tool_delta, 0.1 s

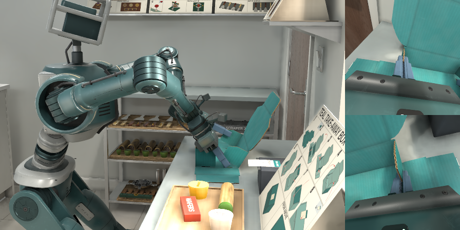R 176 457 1395, 60 80 -7, -10 -1 -99, 5. L 208 415 1616, 90 43 -10, -10 -1 -99, 2. Base. Camera 476, 0 21 98, 100 0 0

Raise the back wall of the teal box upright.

R494503507500501500495 L500500502500500500498 B500500500
